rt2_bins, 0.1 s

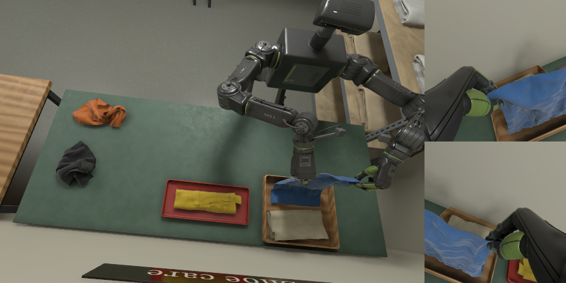R 596 -54 291, 13 34 -93, 99 -2 13, 0, tips 16 43 124, 25 50 126, 6 45 124, -10 43 56, -22 42 51. L 594 148 278, 14 -35 -93, -99 1 -15, 0, tips 17 -42 125, 25 -52 126, 6 -46 125, -10 -43 56, -22 -42 51. Base. Camera 760 -439 1005, -34 4 -94, -9 99 8

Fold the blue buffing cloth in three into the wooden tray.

0 123 127 122 127 129 128 255 128 128 128 128 128 128 128 128 128 128 128 128 128 128 128 123 128 121 128 128 128 255 128 128 128 128 128 128 128 128 128 128 128 128 128 128 128 128 128 128
